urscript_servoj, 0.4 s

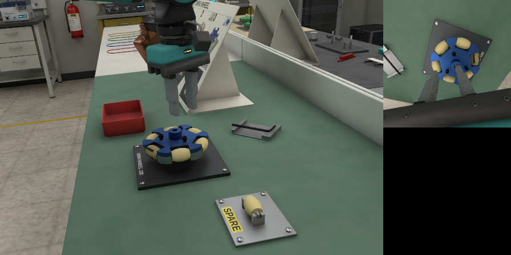R joints -3 8 90 0 81 -98, 741 39 965, 1 0 -100, -98 -20 -1, 34. Camera 441 -515 1194, 45 80 -40, 85 -52 -6
servoj([-0.0576, 0.1387, 1.5699, -0.0007, 1.4210, -1.7185])
rq_move(176)

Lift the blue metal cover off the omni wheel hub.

servoj([-0.0594, 0.1063, 1.6100, 0.0028, 1.4188, -1.6967])
